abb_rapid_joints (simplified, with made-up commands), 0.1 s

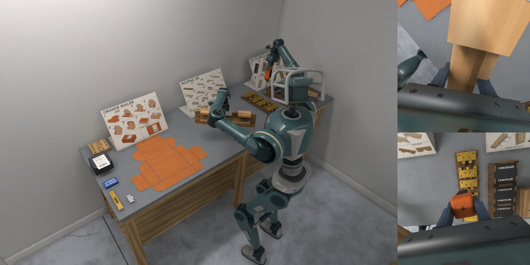R joints 108 63 -71 44 -107 108 165, 478 -624 360, 20 -3 -98, -11 -99 0, 42. L joints 99 3 -97 69 -80 88 -80, 498 -41 195, 0 1 -100, 56 -83 -1, 58. Torso joints 416. Base. Camera -334 1169 1278, 50 -58 -64, -77 -64 -2
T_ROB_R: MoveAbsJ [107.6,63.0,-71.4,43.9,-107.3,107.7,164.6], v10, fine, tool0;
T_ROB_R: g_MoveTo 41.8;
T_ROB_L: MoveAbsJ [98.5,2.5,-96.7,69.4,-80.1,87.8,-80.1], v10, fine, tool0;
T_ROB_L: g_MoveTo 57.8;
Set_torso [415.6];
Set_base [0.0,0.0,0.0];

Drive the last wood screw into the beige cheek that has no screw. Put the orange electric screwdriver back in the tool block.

T_ROB_R: MoveAbsJ [107.7,63.1,-71.4,44.2,-107.3,107.8,164.7], v80, fine, tool0;
T_ROB_R: g_MoveTo 32.1;
T_ROB_L: MoveAbsJ [98.7,2.8,-96.5,69.6,-79.9,87.9,-80.0], v80, fine, tool0;
T_ROB_L: g_MoveTo 17.8;
Set_base [1.0,-9.1,-0.7];
